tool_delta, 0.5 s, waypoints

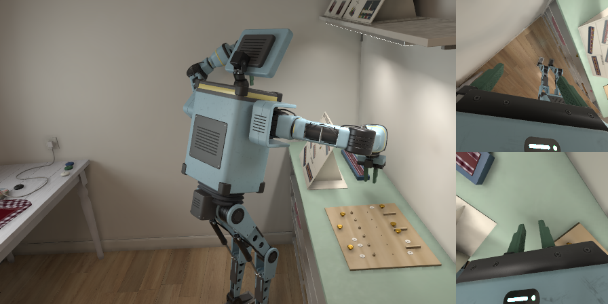R 574 799 1485, 0 100 1, 78 1 -62, 27. L 56 421 2087, 0 100 1, 62 1 -79, 110. Base. Camera 1670, -4 37 93, 100 10 0

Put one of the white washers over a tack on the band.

R500499500 L500499500500500500500 B484492388
